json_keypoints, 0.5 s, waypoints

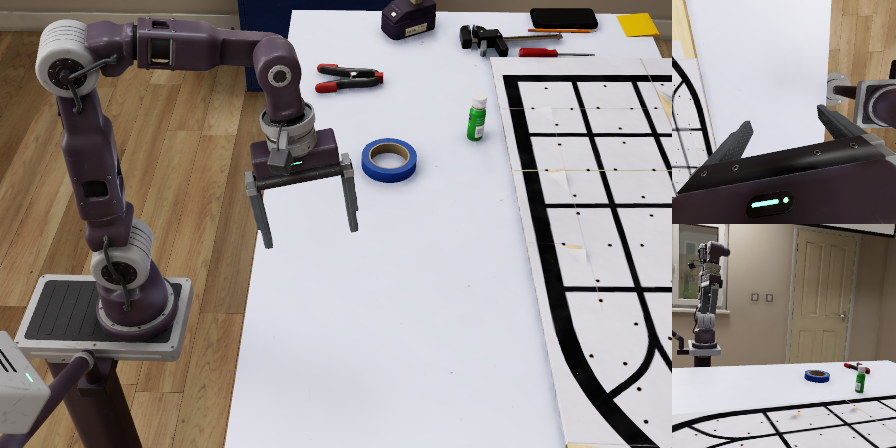R 394 -15 275, 13 -9 -99, -98 -19 -11, 110. Camera 471 -811 1073, -4 71 -70, 100 4 -1
{"arm": {"points": [378.6, -4.4, 393.1, 457.5, -3.1, 281.8, 330.6, -27.7, 267.5]}}

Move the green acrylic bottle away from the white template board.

{"arm": {"points": [410.0, 87.5, 373.3, 499.4, 102.5, 272.8, 390.0, 48.7, 245.2]}}
